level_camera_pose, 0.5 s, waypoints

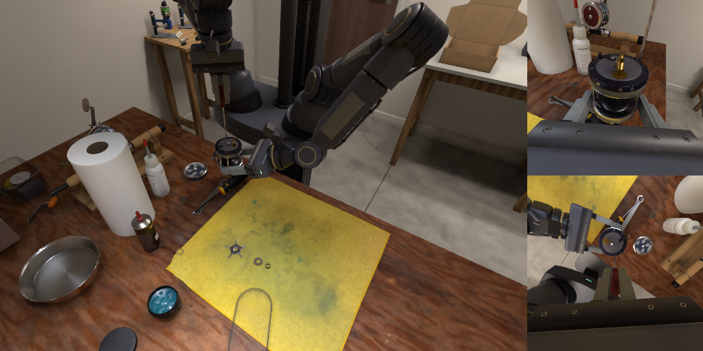R -100 345 633, 0 100 0, -99 0 -14, 11. L -89 521 606, -91 34 25, 27 0 96, 69. Base. Camera 594, 0 69 73, 100 0 0
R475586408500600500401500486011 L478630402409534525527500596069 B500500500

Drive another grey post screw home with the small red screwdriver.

R475588408500600500404500529000 L478630402409534525527500596059
